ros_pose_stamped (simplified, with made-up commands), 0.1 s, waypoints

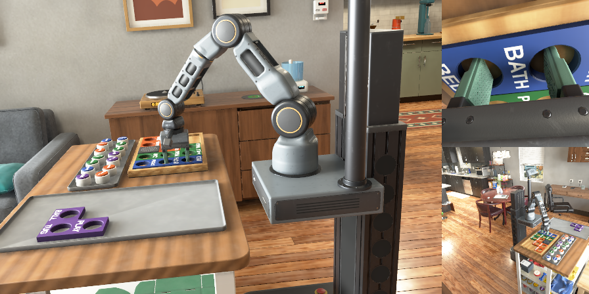R 426 -212 831, 0 0 -100, 100 -1 0, 63. Base. Camera 367 1187 1291, -7 -95 -29, -99 9 -7
pose: {position: {x: 0.4264, y: -0.2119, z: 0.8313}, orientation: {x: -0.710, y: -0.704, z: 0.001, w: 0.002}}
gripper: {position: 0.0629}
base: {forward: 0.0000, left: 0.0000, turn_left: 0.000}

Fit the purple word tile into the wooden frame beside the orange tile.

pose: {position: {x: 0.4264, y: -0.2119, z: 0.8513}, orientation: {x: -0.710, y: -0.704, z: 0.000, w: 0.002}}
base: {forward: -0.0001, left: 0.0000, turn_left: -0.001}
